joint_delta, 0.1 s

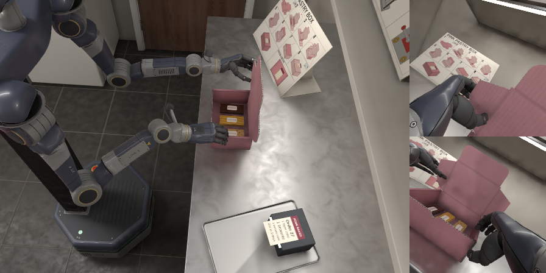R joints 23 21 -57 91 -12 -43 40, 577 -16 78, 43 20 -88, 88 12 46, 52, tips 15 14 125, 21 79 126, 5 82 124, -13 79 122, -28 82 110. L joints 14 25 -9 68 9 -7 66, 720 247 150, 83 -50 -26, -56 -80 -21, 50, tips 15 -15 124, 21 -79 126, 4 -80 125, -12 -80 121, -28 -82 109. Torso joints 639. Base. Camera 540 -717 1130, 0 56 -83, 100 3 2

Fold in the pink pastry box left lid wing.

R495503501481503503505499t500501500i500500500m499497501r500499500l500499500 L470500535496478501507499t500500500m500501500l500501500 B500500500
